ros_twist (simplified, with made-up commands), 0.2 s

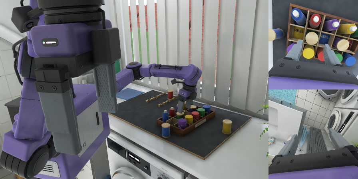R 402 -409 494, 0 0 -100, 0 100 0, 94. L 428 470 116, -20 11 -97, 48 88 0, 64. Base. Camera 546 -631 622, -32 89 -33, 95 31 -7

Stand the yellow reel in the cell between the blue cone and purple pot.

right_twist: {linear: {x: 0.000, y: 0.000, z: 0.000}, angular: {x: 0.00, y: 0.00, z: 0.00}}
right_gripper: {position: 0.094}
left_twist: {linear: {x: 0.231, y: -0.039, z: 0.023}, angular: {x: -0.19, y: -0.40, z: 0.53}}
left_gripper: {position: 0.064}
cmd_vel: {linear: {x: 0.000, y: 0.000}, angular: {z: 0.00}}
